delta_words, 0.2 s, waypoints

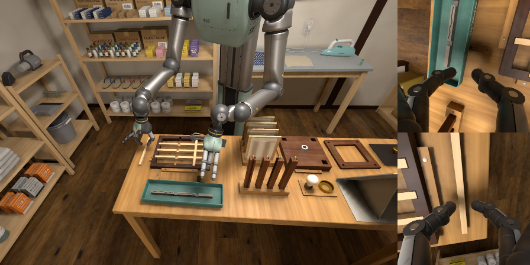R -326 743 718, -13 99 -9, -99 -12 8, 22, tips 0 -21 145, 23 102 129, 0 19 146, -23 102 129. L 5 670 507, -25 91 -33, -2 34 94, 22, tips 0 21 145, 23 -102 129, 0 -19 147, -23 -100 132. Base. Camera 794, -3 69 73, 100 4 0

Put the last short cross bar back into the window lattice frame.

R right 1 tipaway 0 open 1t500500500i500499500m500501500r500500500 L right 0 tipaway 0 open 1t500500500i500501501m500499500r500496496 B500500500
